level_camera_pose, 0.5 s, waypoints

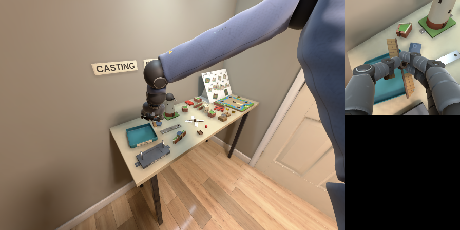R -122 372 589, -22 76 61, 97 21 9, 2, tips 0 -15 176, 15 2 175, -15 17 179. Base. Head -1 31. Camera 509, 0 53 85, 100 0 0
R469593397478576561597521509002t500500500i500500500m500500500 B500500500 E500500

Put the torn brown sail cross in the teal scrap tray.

R459596395479573565593495536000t500503499i500501500m500492497
